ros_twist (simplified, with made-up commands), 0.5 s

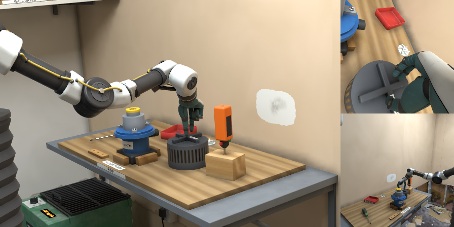R 565 -501 137, 0 0 -100, 96 26 0, 39, tips 15 20 124, 23 74 125, 7 74 125, -10 41 59, -22 40 53. Base. Camera -1123 -1270 640, 87 43 -23, 43 -90 -7

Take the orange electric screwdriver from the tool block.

twist: {linear: {x: -0.071, y: -0.142, z: 0.145}, angular: {x: 0.00, y: 0.00, z: -0.49}}
gripper: {position: 0.055}
thumb: {thumb_x: 0.000, thumb_y: -0.015, thumb_z: 0.000}
index: {index_x: 0.000, index_y: 0.012, index_z: 0.000}
middle: {middle_x: -0.001, middle_y: 0.012, middle_z: 0.000}
ring: {ring_x: 0.000, ring_y: 0.001, ring_z: 0.004}
little: {little_x: -0.001, little_y: 0.001, little_z: 0.004}
cmd_vel: {linear: {x: 0.000, y: 0.000}, angular: {z: 0.000}}
